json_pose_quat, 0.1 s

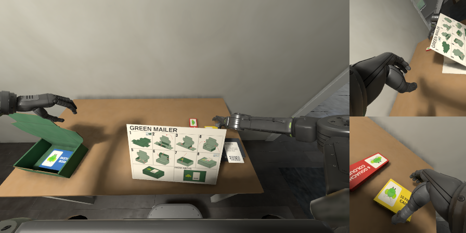R 569 -260 56, 0 14 -99, 100 -2 0, 81, tips 13 -19 99, 17 97 99, 3 98 101, -10 98 98, -24 95 81. L 415 393 343, 17 -20 -97, -62 74 -26, 36, tips 13 -15 104, 18 -63 105, 4 -63 105, -11 -64 102, -23 -66 92. Base. Head 0 49. Camera 131 1 661, 66 0 -75, 0 -100 0
{"right": {"position": [0.569, -0.260, 0.056], "rotation": [0.049, -0.713, -0.698, -0.049], "gripper": 0.081, "thumb": [0.013, -0.019, 0.099], "index": [0.017, 0.097, 0.099], "middle": [0.003, 0.098, 0.101], "ring": [-0.010, 0.098, 0.098], "little": [-0.024, 0.095, 0.081]}, "left": {"position": [0.415, 0.393, 0.343], "rotation": [0.045, -0.340, 0.931, -0.123], "gripper": 0.036, "thumb": [0.013, -0.015, 0.104], "index": [0.018, -0.063, 0.105], "middle": [0.004, -0.063, 0.105], "ring": [-0.011, -0.064, 0.102], "little": [-0.023, -0.066, 0.092]}, "base": [0.000, 0.000, 0.000], "head": [-0.002, 0.851]}

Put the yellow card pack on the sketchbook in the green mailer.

{"right": {"position": [0.569, -0.262, 0.025], "rotation": [0.049, -0.714, -0.697, -0.048], "middle": [0.003, 0.098, 0.102], "ring": [-0.011, 0.098, 0.097]}, "left": {"position": [0.416, 0.393, 0.343], "thumb": [0.013, -0.014, 0.104], "index": [0.017, -0.063, 0.105], "ring": [-0.011, -0.063, 0.102]}}
